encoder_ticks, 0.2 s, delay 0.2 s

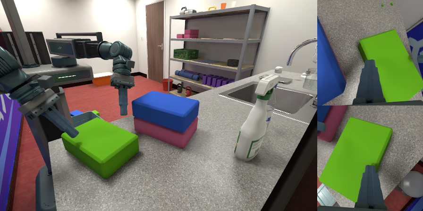R joints -14 95 109 23 -70 -25, 693 82 110, 23 44 -87, 60 -76 -22, 0. L joints 16 60 74 28 -65 -19, 687 252 125, 52 -29 -80, -3 -95 32, 0. Torso joints 738. Camera 1151 65 378, -73 54 -43, 60 80 -1
1887,95,109,2309,1247,1762,0,2233,60,74,2362,1306,1830,0,738

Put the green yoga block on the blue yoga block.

1943,101,115,2346,1215,1836,0,2233,44,58,2305,1274,1966,1,738
